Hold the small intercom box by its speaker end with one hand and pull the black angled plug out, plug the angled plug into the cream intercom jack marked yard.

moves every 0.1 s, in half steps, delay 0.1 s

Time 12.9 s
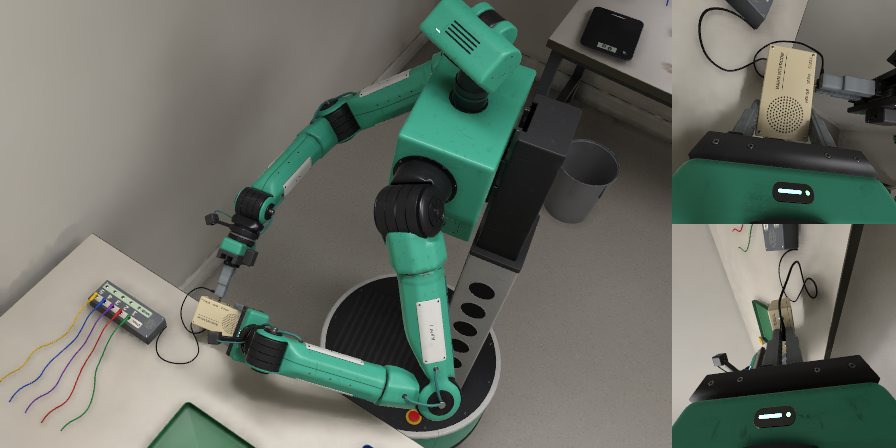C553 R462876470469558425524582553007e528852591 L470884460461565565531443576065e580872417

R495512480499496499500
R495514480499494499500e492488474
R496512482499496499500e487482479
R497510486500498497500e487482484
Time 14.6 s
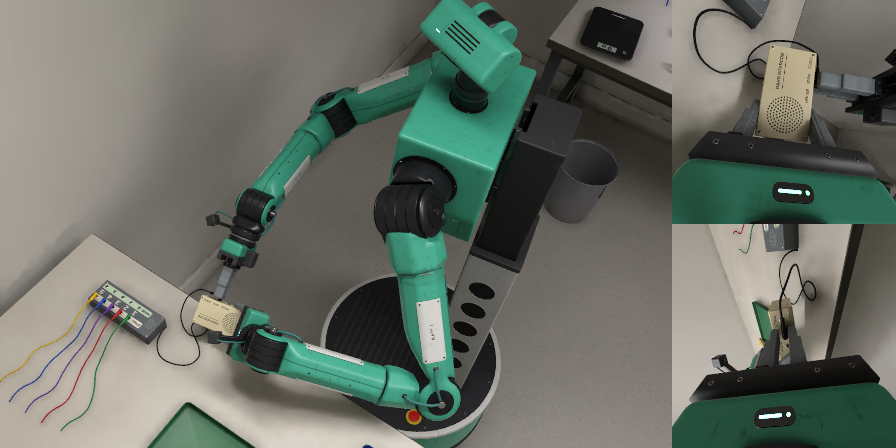C553 R462876470468558425524581553024e525848593 L470883461462565566533443575065e580872417

hold
hold
R506496503
R508486514
R512474527 L503496500499500501500
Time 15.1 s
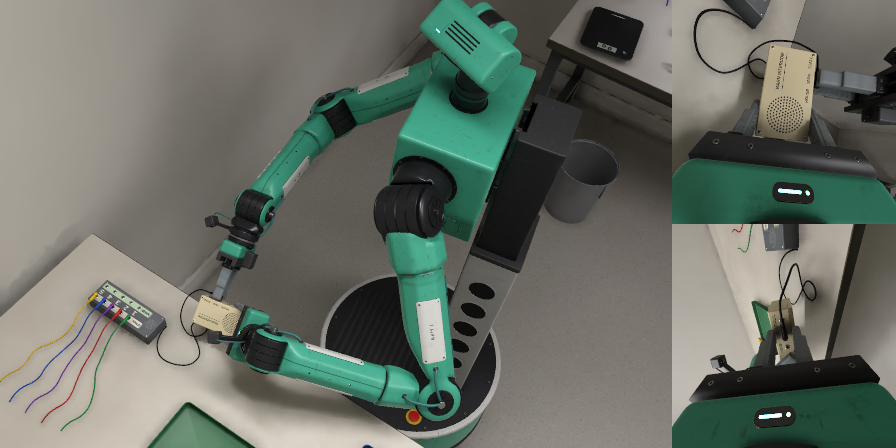C553 R462876470468558425524581553025e525848594 L470883461462565566533443575065e580872417

R518456541 L504498493494498503500
R525440548 L507500485487492504500
R525432548 L510504473477488505500
R522428543e491474545 L510506465470484507500
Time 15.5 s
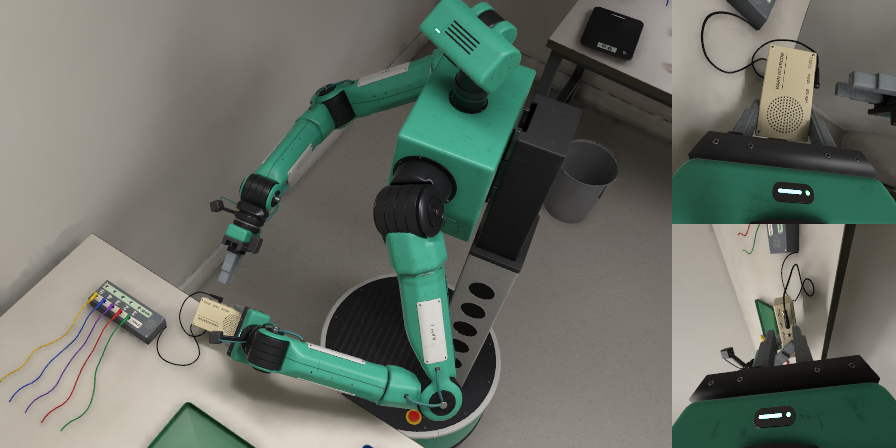C553 R466866479468558425524581553025e525846604 L471884458458568560531448580065e583871417

R515440530e488472531 L512508461469482508500
R510454518 L512508461469482508500
R507474510 L513512459469482508500
L512514458469482508500
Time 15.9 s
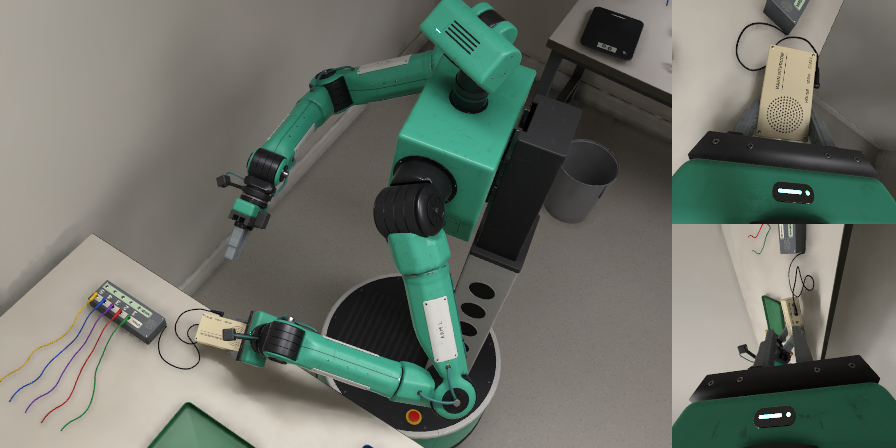C553 R468855485468558425524581553025e523842609 L472886450448577537522470593065e590870418

L513522459469482508500
L513528459469482508500
L510536462473486507500
L509544466480490505500
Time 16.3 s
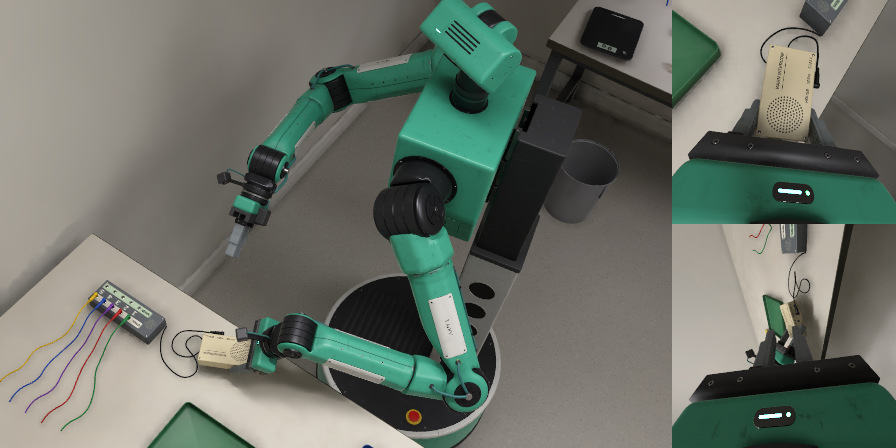C553 R468855485468558425524581553025e523842609 L474892441440579512510493599065e597871424

L507542473489494503500
L506532483
L503516492
hold
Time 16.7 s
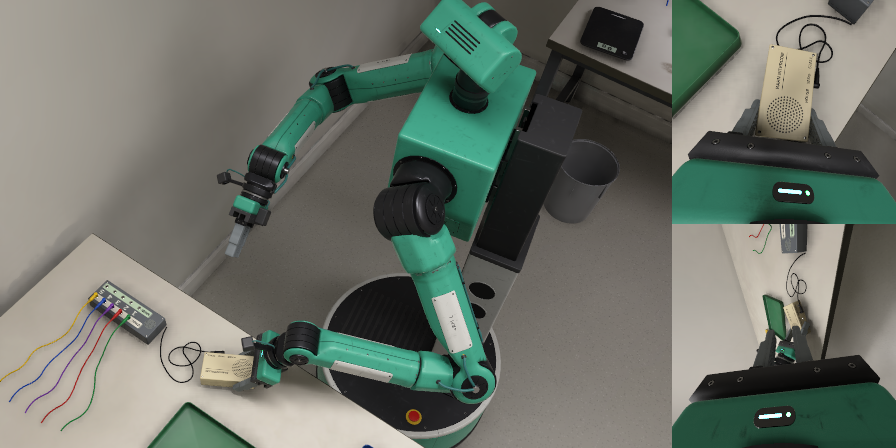C553 R468855485468558425524581553025e523842609 L475900436439579504507500600065e600871427

hold
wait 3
L503496503
hold
hold
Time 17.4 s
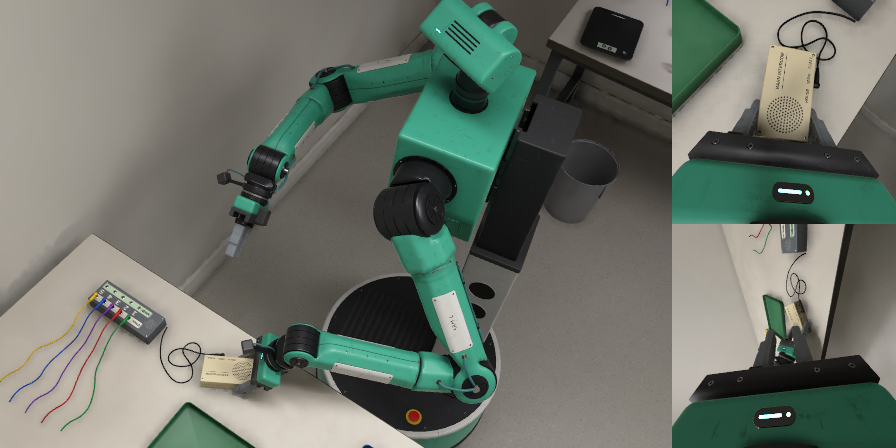C553 R468855485468558425524581553025e523842609 L475900436439579504507500600065e600871427

hold
L503498500499500501520
hold
hold
hold
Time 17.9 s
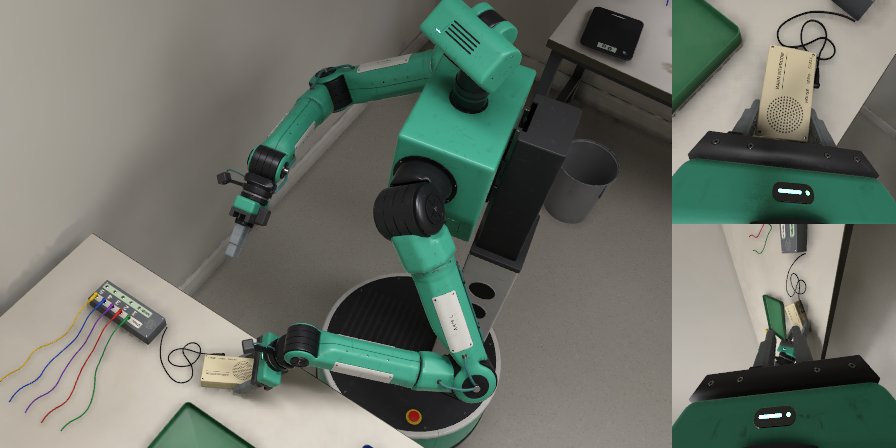C553 R468855485468558425524581553025e523842609 L475901436439579504507500600065e601871427

hold
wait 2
L501498501
L507490501
L517478500
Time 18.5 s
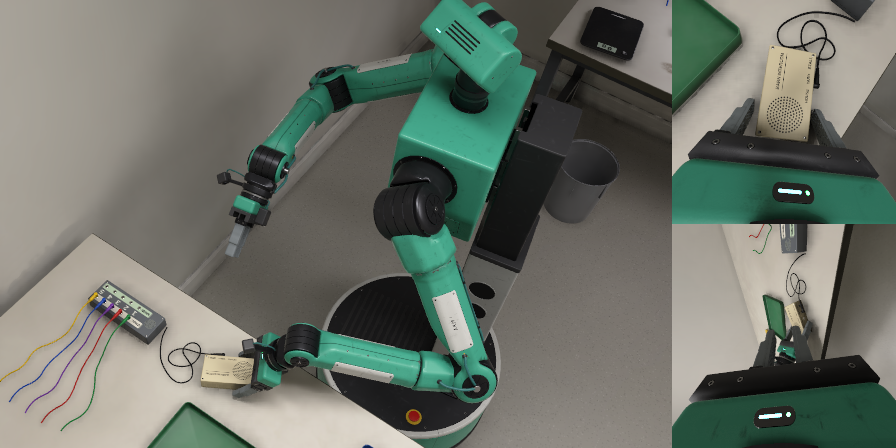C553 R468855485468558425524581553025e523842609 L475900436439579504507500600085e601871427

L527464499
L535448499
L538436499
L538430499
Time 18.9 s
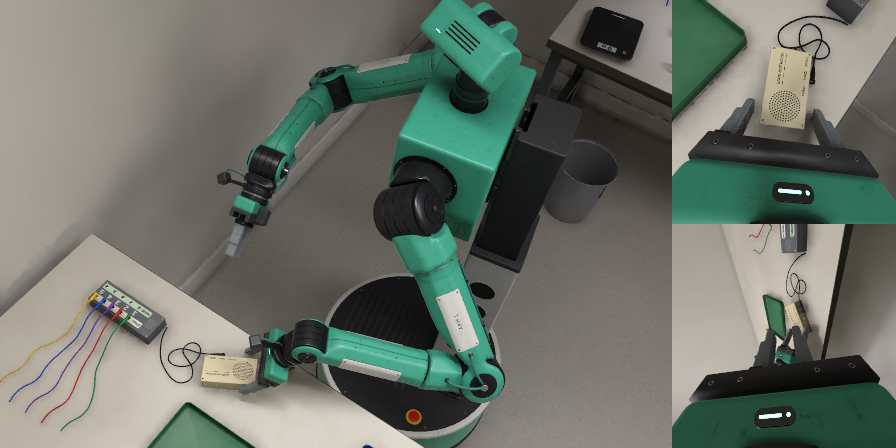C553 R468855485468558425524581553025e523842609 L481892435439579504507500600085e606866425

L530438499
L521452499
L513468502
L507486501
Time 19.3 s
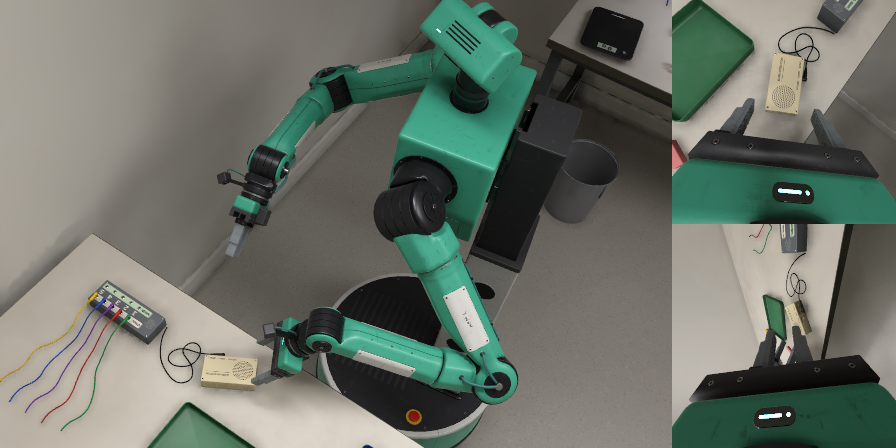C553 R468855485468558425524581553025e523842609 L486880435439579504507500600085e609863423

hold
hold
hold
hold
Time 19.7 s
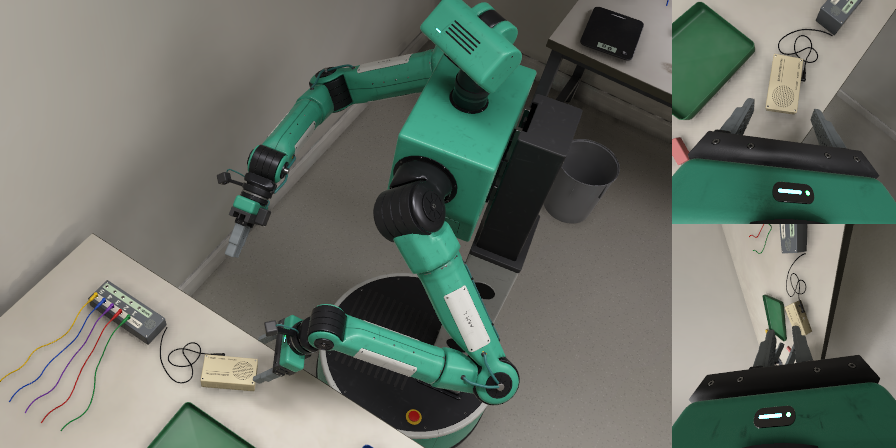C553 R468855485468558425524581553025e523842609 L487879435439579504507500600085e609862423

hold
L503498500
hold
hold
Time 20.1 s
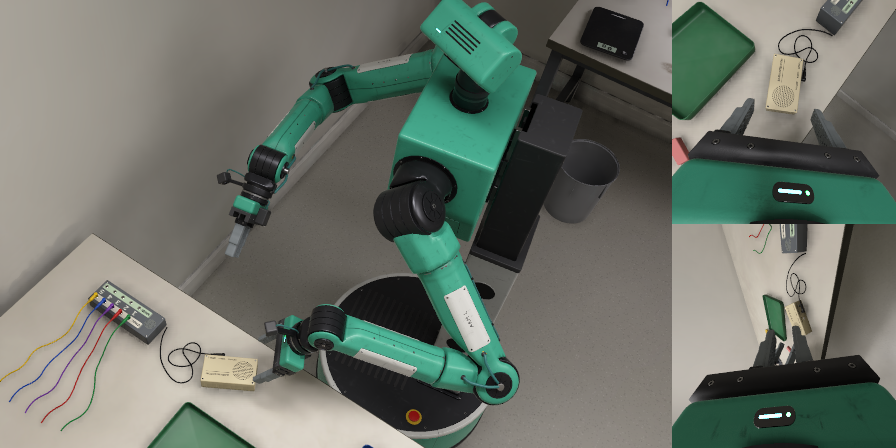C553 R468855485468558425524581553025e523842609 L487879435439579504507500600085e609862423

hold
hold
hold
hold
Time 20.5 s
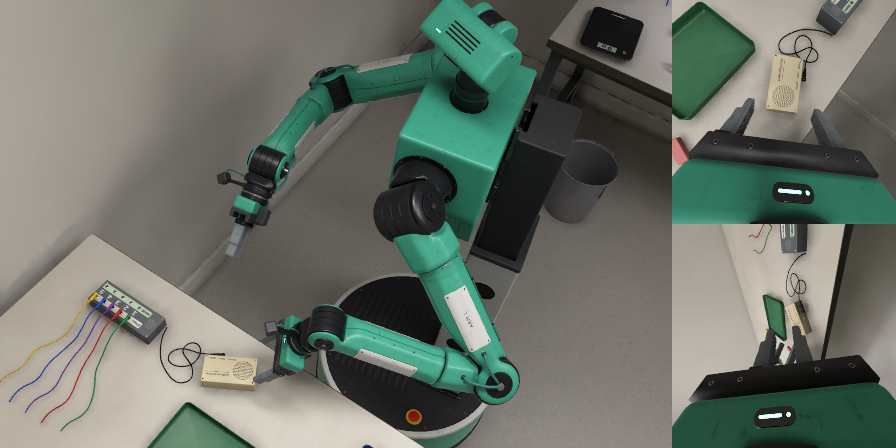C553 R468855485468558425524581553025e523842609 L487879435439579504507500600085e609862423

done
